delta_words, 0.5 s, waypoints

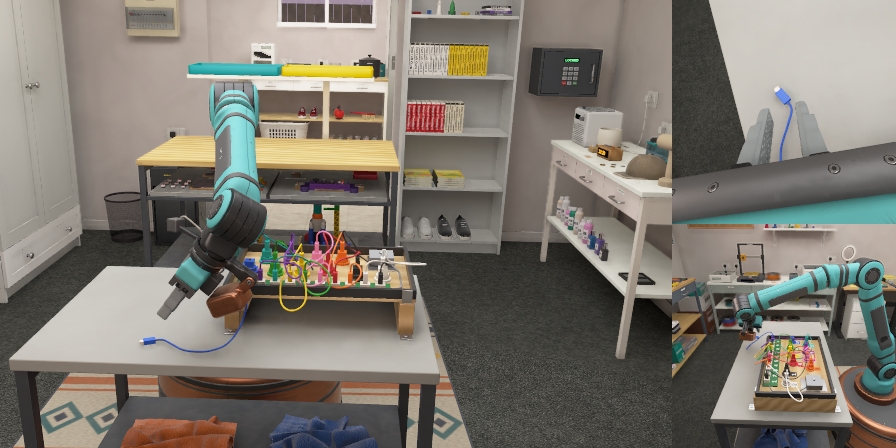R -297 494 1083, -59 80 9, 15 0 99, 26. Camera 568, 1 29 96, 100 -2 0

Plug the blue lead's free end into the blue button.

R left 35 down 50 away 4 ccw 13
